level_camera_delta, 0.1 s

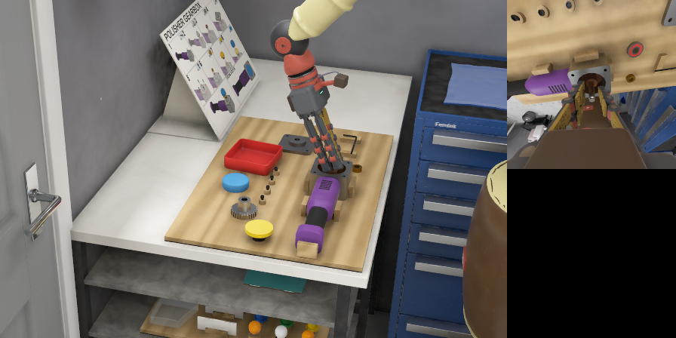R 195 850 1629, 38 91 -15, 37 0 93, 29. Base. Camera 943, 1 48 88, 100 -2 0

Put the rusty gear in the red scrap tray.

R500509500500500500500
